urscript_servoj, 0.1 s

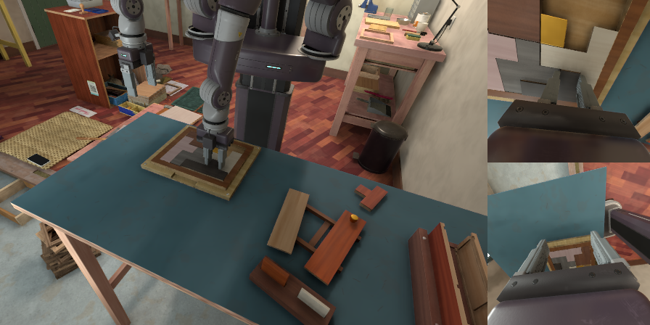R joints 29 30 -2 146 1 6 -114, 280 -313 1005, 0 0 -100, -99 11 0, 81. L joints -36 45 37 82 2 15 28, 369 -36 856, 0 -1 -100, 11 99 -1, 34. Torso joints 813. Base. Camera 941 182 1372, -75 -17 -64, -28 96 8
servoj([0.5108, 0.5275, -0.0329, 2.5455, 0.0244, 0.1006, -1.9938]) # right
rq_move(36) # right
servoj([-0.6227, 0.7877, 0.6539, 1.4389, 0.0321, 0.2575, 0.4857]) # left
rq_move(162) # left
set_torso([0.813])
set_base([0.000, 0.000, 0.0000])

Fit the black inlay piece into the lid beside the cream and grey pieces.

servoj([-0.6213, 0.7910, 0.6515, 1.4352, 0.0306, 0.2617, 0.4858]) # left
rq_move(132) # left
set_base([0.000, 0.000, 0.0001])
